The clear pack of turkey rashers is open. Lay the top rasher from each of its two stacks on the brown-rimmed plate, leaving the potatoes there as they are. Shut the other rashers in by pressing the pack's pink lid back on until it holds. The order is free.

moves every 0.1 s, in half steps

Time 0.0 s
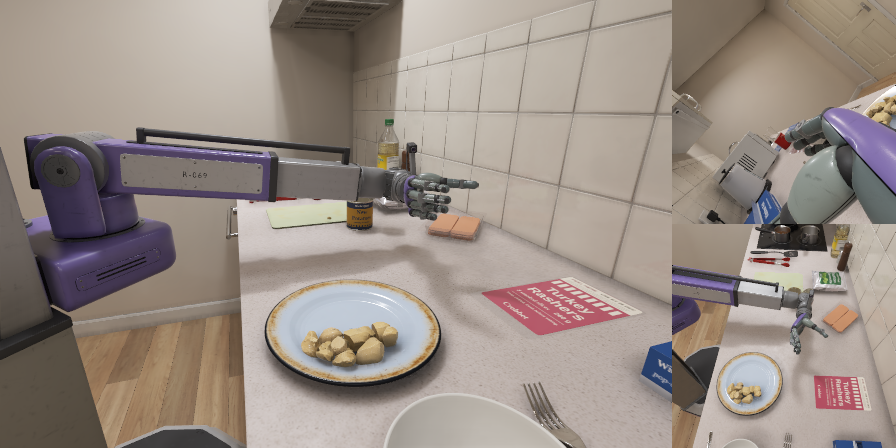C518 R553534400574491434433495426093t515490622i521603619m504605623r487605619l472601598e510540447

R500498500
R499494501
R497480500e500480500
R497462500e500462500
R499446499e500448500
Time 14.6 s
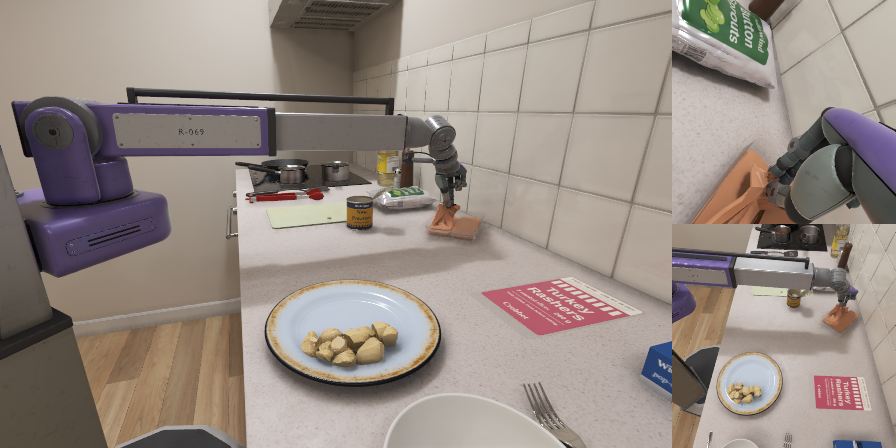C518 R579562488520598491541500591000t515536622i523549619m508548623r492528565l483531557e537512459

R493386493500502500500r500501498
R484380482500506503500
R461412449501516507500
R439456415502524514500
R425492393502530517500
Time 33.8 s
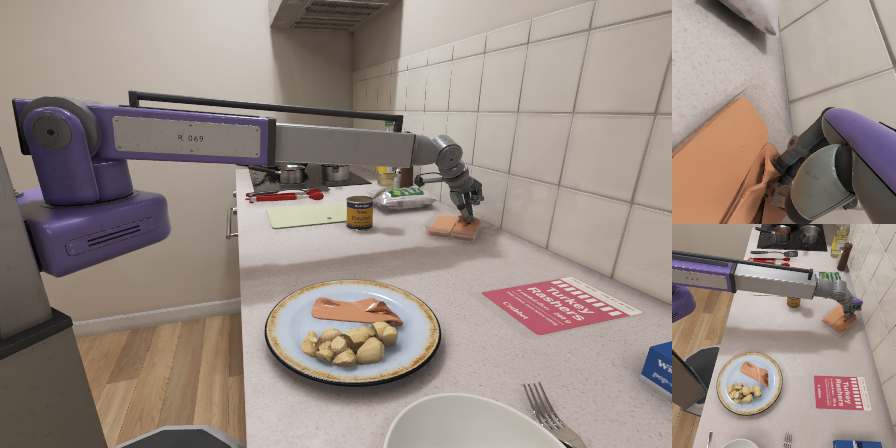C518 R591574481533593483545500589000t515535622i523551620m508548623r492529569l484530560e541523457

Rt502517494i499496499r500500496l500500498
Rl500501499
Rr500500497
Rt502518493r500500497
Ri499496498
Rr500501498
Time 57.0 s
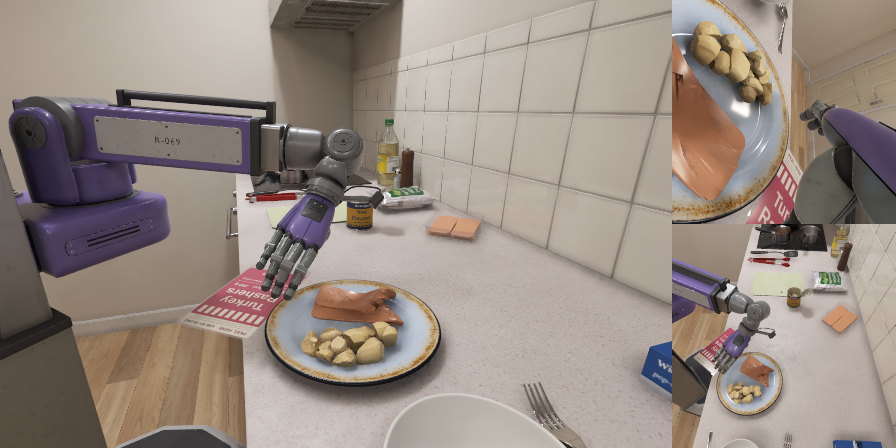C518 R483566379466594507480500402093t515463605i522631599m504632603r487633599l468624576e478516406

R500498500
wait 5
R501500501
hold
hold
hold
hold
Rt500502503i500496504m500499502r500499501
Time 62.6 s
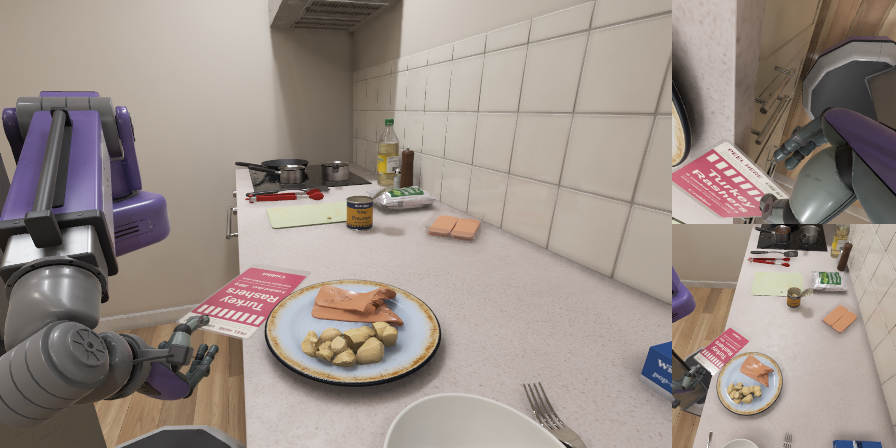C518 R450580360516500599500600500036t515522622i523573623m506573623r491531578l482532570e427544332

R517500538
R515500532
R510498523
hold
R502500506
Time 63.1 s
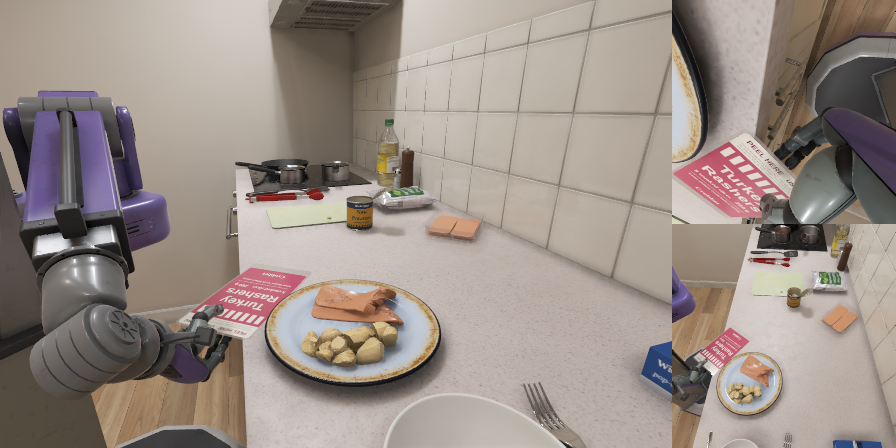C518 R453580366515500599500600500036t515522622i523573623m506573623r491531578l482532570e429543337

R501500501
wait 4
R501498501
hold
hold
hold
Rt500503500i500495500m500496500
Rt500505500i500493500m500495500
Ri500493500m500495500
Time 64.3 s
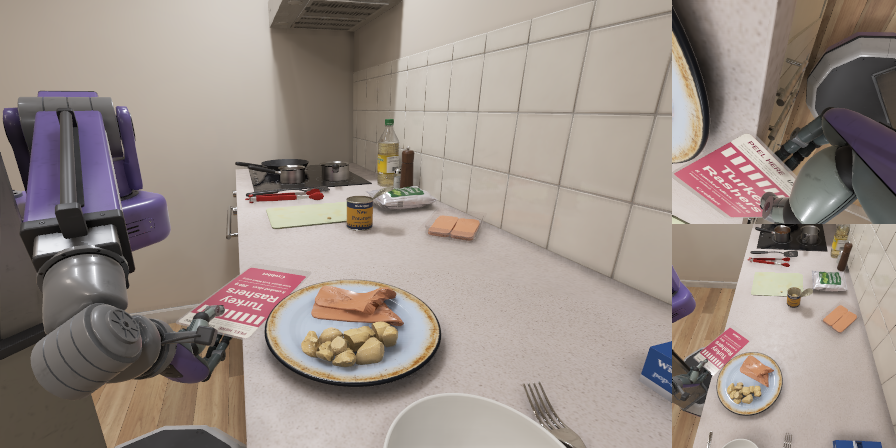C518 R453580366515500599500600500029t515525622i523569623m506570623r491531578l482532570e430543337

Rt500504500i500493500m500495500
Rt500504500i500493499m500495500
Rt499504500i500494499m500495500
Rt499504500i500495499m500495500
Rt500505500m500495500
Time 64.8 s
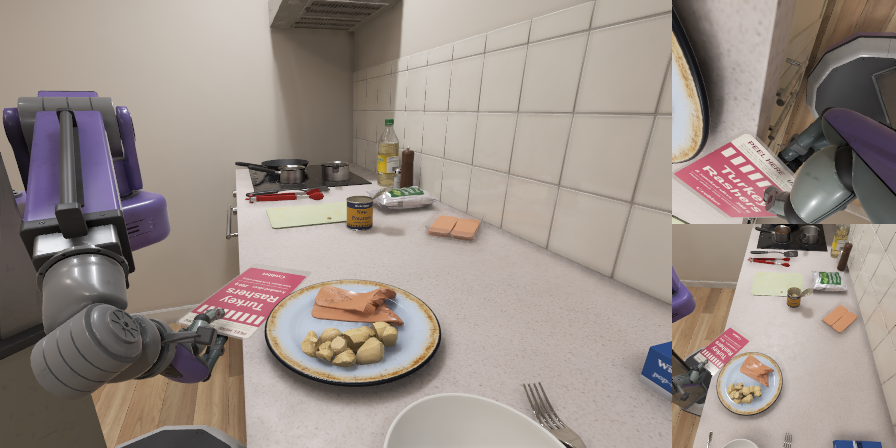C518 R453580366515500599500600500015t515531622i524559622m506562623r491531578l482532570e430543337

Rt500505500i500496499m500495500
Rt500505500i500496499m500495500
Rt500505500i500496499m500495500
Rt500505500i500497499m500495500
Rt500505500i500498499m500496500
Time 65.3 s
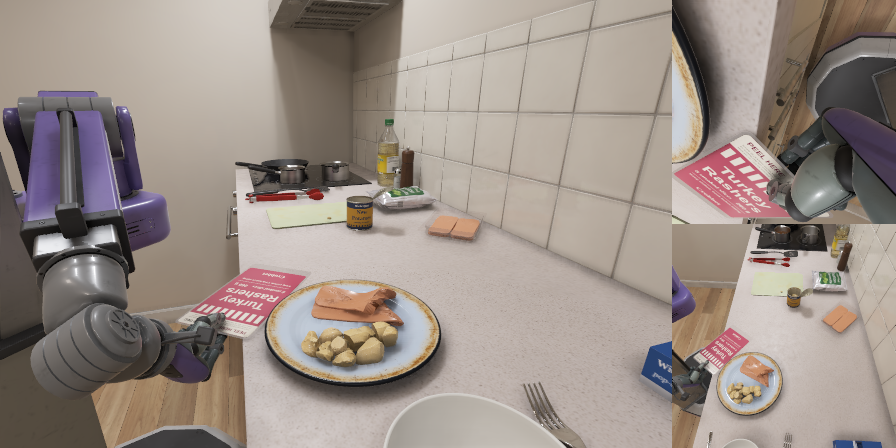C518 R453580366515500599500600500001t515538622i524553621m506554623r491531578l482532570e430543337

Rt500505500
Rt501507497i499498500m500496498r500500499
Rt503520490i498491497m499489494r500499497l501500497
Rt505531481i496484493m498483489r500499496l502499496
Rt505532479i496483492m498482488r500499496
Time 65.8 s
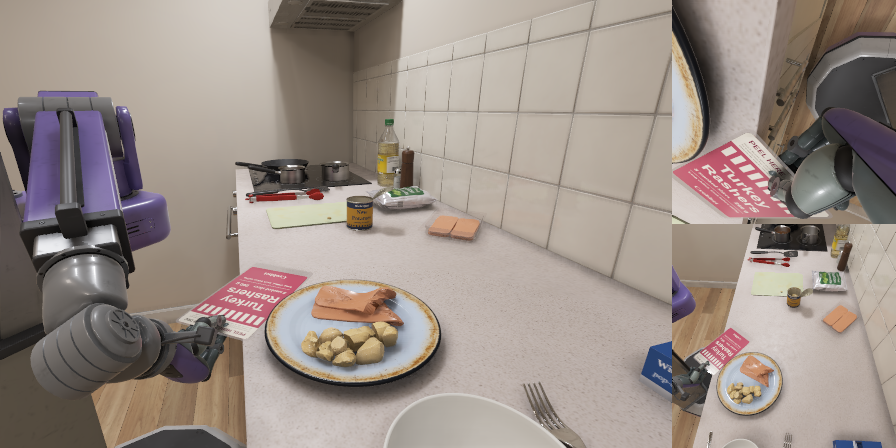C518 R453580366515500599500600500000t516541621i523552620m507552623r491530576l482531568e430543337

Rt505533480i495483492m497481489r500499496l502499496
Rr500499496l501499496
Rm498482490r500499496l501499496
Ri495485493r500499496l501500496
Rt505534479m497482489r500499496
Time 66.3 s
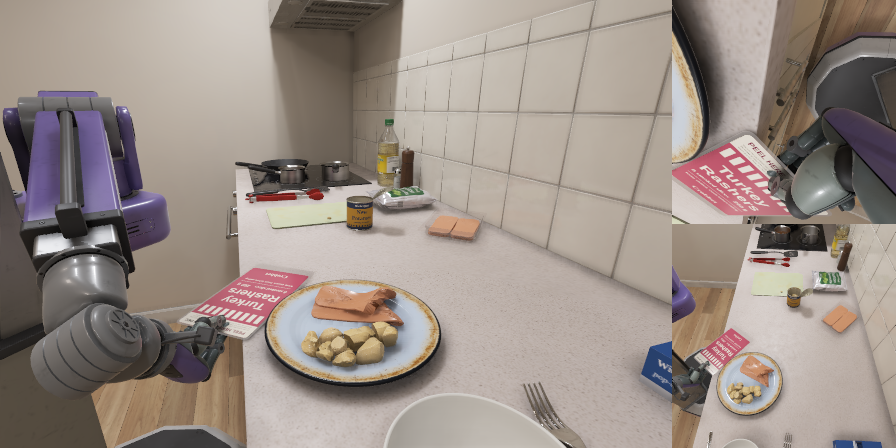C518 R453580366515500599500600500000t515541622i524551620m507551623r492529571l484530561e430543337

R499498501r500499496l501500498
R493496501501500499500r500499496l500500498
R487494503503500495500
R487484501502500490500
R493474498501498489500t505533480i496483492r500500497l500501499
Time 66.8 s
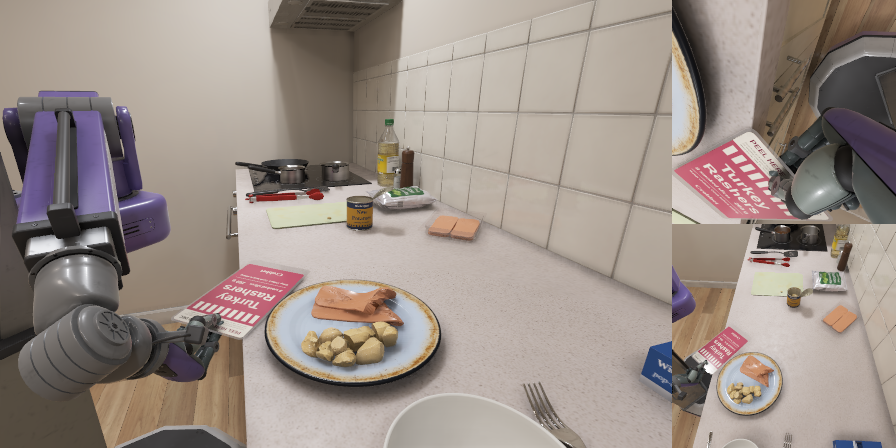C518 R451579366515498599504600501000t515541621i523552620m507551623r492527567l483530558e427543337

R503464495498498486500
R512460492498496483500
R515460492497498484500i495485493r500501498
R515466492497498487500
R507478496
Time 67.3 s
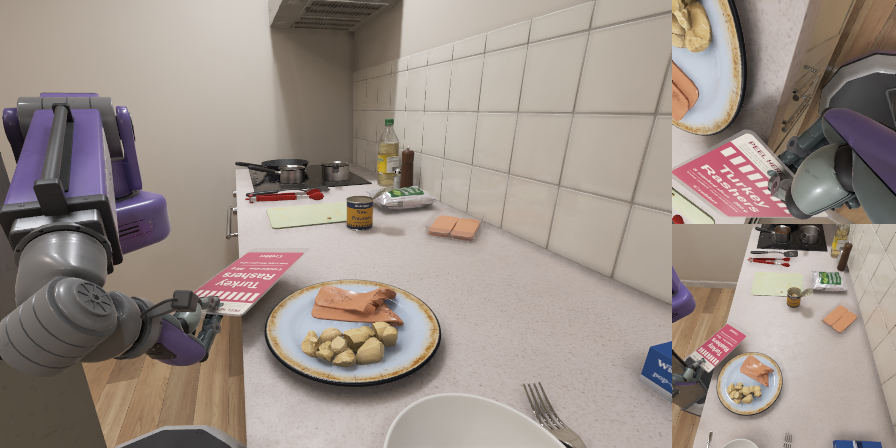C518 R453571364513499599515599499000t515541621i525551620m507551623r492528565l483531557e427536336

hold
R501498501501500499500
hold
hold
R514492501499500501500
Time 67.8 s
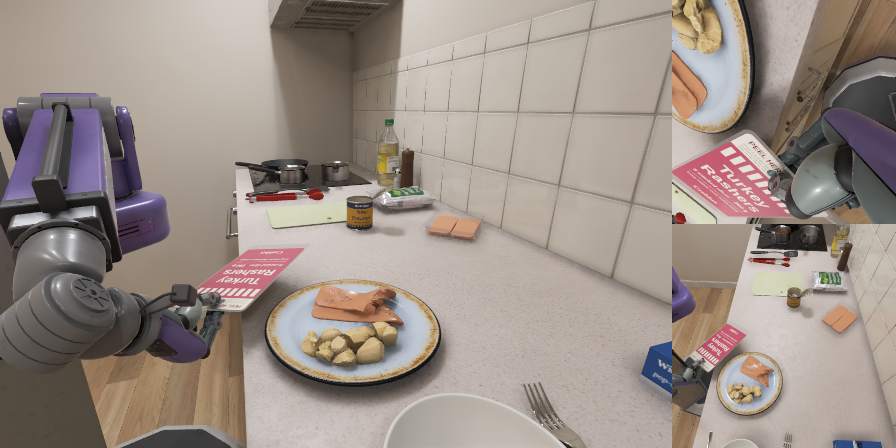C518 R454569363512498599517598499000t515541621i525551620m507551623r492528564l483531556e427536335

R530482500496502501500
R548470503
R558462508496502501500
R571456517494504502500
R579454526494504502500
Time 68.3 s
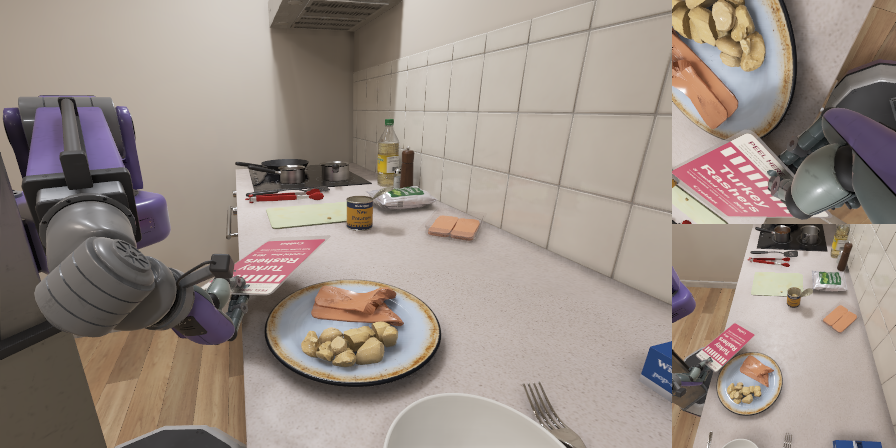C518 R465562365514503599516599495000t515541621i525551620m507551623r492528564l483531556e436528337

R587460541497506503500
R593470551498506504500
R593482560500506506500
R595488565501506504500
R592494565501506504500
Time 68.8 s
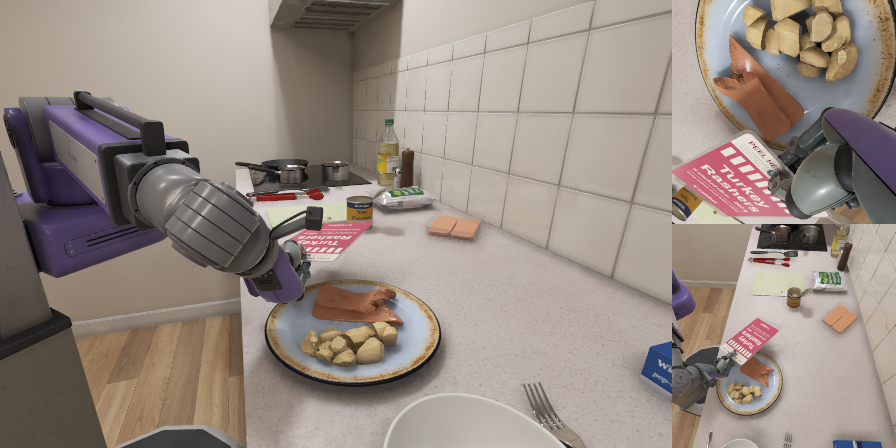C518 R488555377517505598512599493000t515541621i525551620m507551623r492528564l483531557e454522347

R591498567501506504500
R592500568502508506500
R591502569502508506500
R588502569501506504500
R588504569501506504500
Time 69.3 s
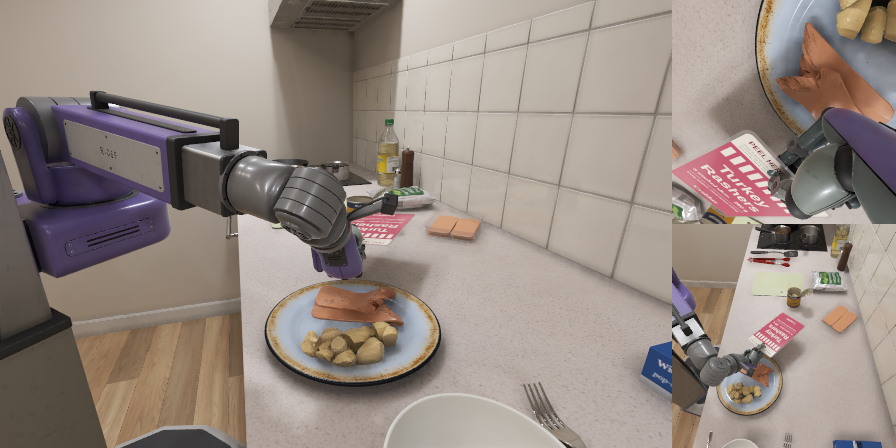C518 R510555393521505598507600493000t515541621i525551620m507551623r492528564l483531557e473522360

R589504571501506504500
R588504572501506504500
R586506573500506503500
R586506573500506503500
R585506575501504504500
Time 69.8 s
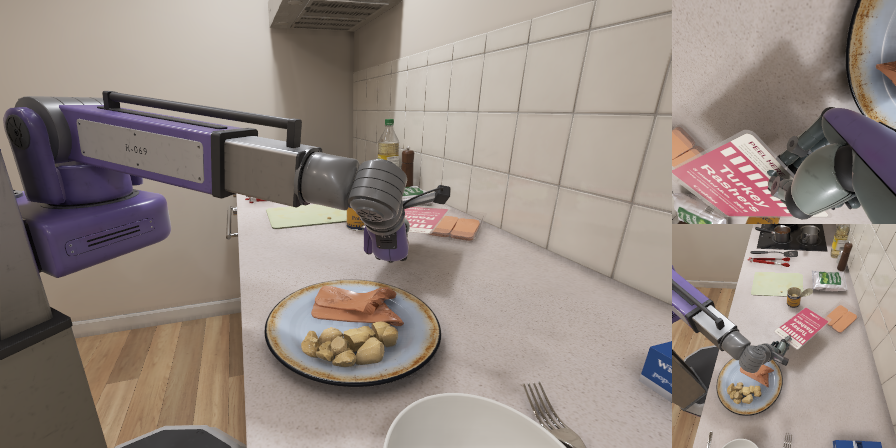C518 R532557411524505597503600494000t515541621i525551620m507551623r492528564l483531557e492523374

R582506575
R580508579501504501500
R580508579500504503500
R573506574
R568506568500502503500
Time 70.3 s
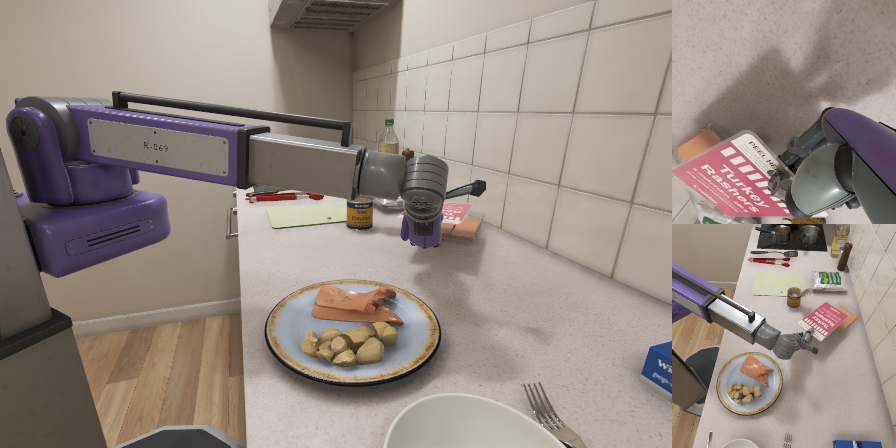C518 R552558430525506597500600494000t515541621i525551620m507551623r492528564l483531557e511524389

R557506559
R549504550501502501500
R537502536501502501500
R527502527
R513502515
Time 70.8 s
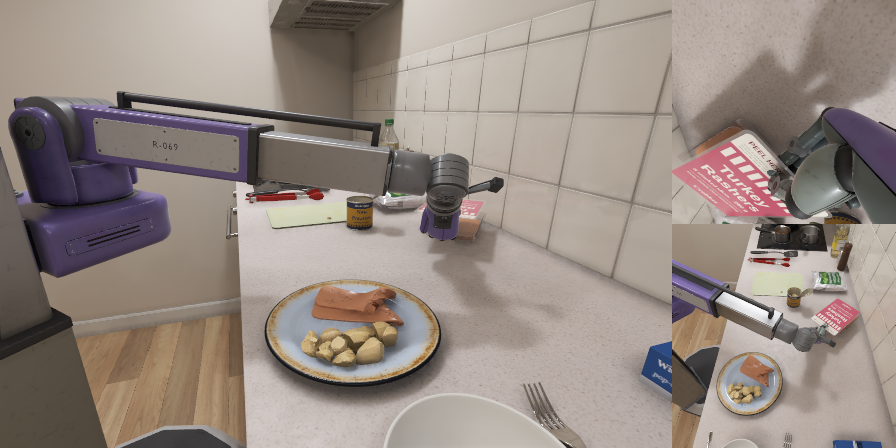C518 R564559441526505596499600495000t515541621i525551620m507551623r492528564l483531557e522525399

R505500506t506533480i494484492m497481488r500501498
hold
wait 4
R497498500
hold
R497498500
